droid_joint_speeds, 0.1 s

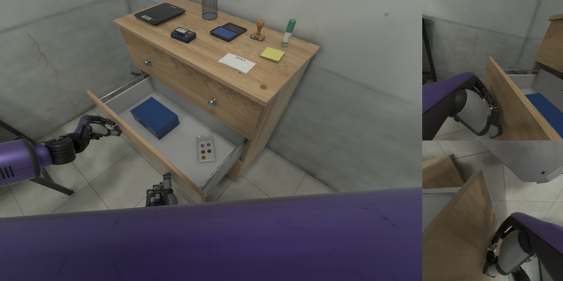R joints 27 -1 -94 93 123 85 100, 502 181 482, 96 5 29, 27 26 -93, 10, tips 30 57 195, 31 109 197, 11 79 109, -18 75 98, -39 73 89. L joints 68 69 -95 108 -9 -40 158, 817 496 469, 50 -50 -71, -71 -70 0, 12, tips 30 -54 195, 30 -106 198, 11 -79 110, -18 -75 98, -39 -73 89. Torso joints 209. Camera 187 -5 1226, 55 -4 -84, -7 -100 0

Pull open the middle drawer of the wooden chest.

[0.00, 0.00, 0.00, 0.00, 0.00, 0.00, 0.00, 1.00, 0.000, 0.000, 0.000, 0.000, 0.000, 0.000, 0.000, 0.000, 0.000, 0.000, 0.000, 0.000, 0.000, 0.000, 0.000, 0.00, 0.00, 0.00, 0.00, 0.00, 0.00, 0.00, 1.00, -0.001, 0.081, 0.020, -0.020, -0.109, 0.049, 0.000, 0.000, 0.000, 0.000, 0.000, 0.000, 0.000, 0.000, 0.000, 0.000]
